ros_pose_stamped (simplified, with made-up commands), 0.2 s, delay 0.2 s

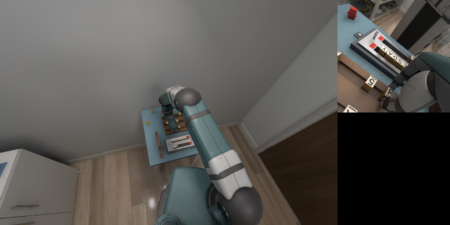R 447 264 39, 10 -7 -99, -88 -47 -5, 6, tips 15 32 125, 16 63 126, 7 43 74. Base. Head 14 56. Camera 9 191 899, 54 14 -83, 25 -97 0
pose: {position: {x: 0.4468, y: 0.2642, z: 0.0386}, orientation: {x: 0.855, y: -0.515, z: 0.061, w: 0.005}}
gripper: {position: 0.0062}
thumb: {thumb_x: 0.0153, thumb_y: 0.0318, thumb_z: 0.1248}
index: {index_x: 0.0156, index_y: 0.0628, index_z: 0.1258}
middle: {middle_x: 0.0065, middle_y: 0.0433, middle_z: 0.0737}
base: {forward: 0.0000, left: 0.0000, turn_left: 0.000}
head: {pan: 0.251, tilt: 0.979}

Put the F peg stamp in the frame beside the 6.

pose: {position: {x: 0.4468, y: 0.2635, z: 0.0579}, orientation: {x: 0.855, y: -0.516, z: 0.061, w: 0.004}}
gripper: {position: 0.0000}
thumb: {thumb_x: 0.0167, thumb_y: 0.0459, thumb_z: 0.1202}
index: {index_x: 0.0178, index_y: 0.0484, index_z: 0.1213}
middle: {middle_x: 0.0065, middle_y: 0.0433, middle_z: 0.0712}
